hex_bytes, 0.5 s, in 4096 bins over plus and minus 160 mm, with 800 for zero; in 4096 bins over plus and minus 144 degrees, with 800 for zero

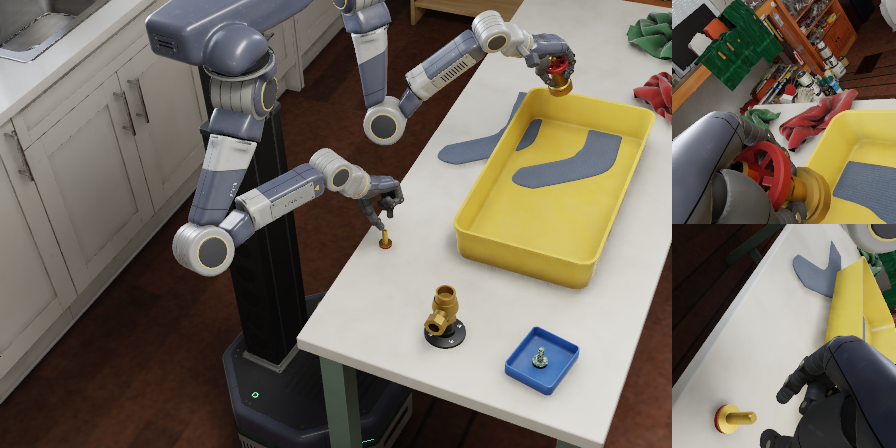R 13 1327 1469, 28 95 -16, 51 0 86, 14, tips 15 27 124, 16 67 125, 6 44 74, -10 40 66, -21 39 59. L 419 1179 1749, 28 95 12, -87 31 -39, 20, tips 16 -30 123, 22 -65 124, 5 -65 123, -13 -64 122, -28 -66 110. Base. Camera 1405, -5 67 74, 100 7 0

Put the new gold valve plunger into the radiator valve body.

86C7FA903800800800DA7800800800800800800800800800800800800800800800800800800800800800F27800800800800800800800800800800800800800800800800800800
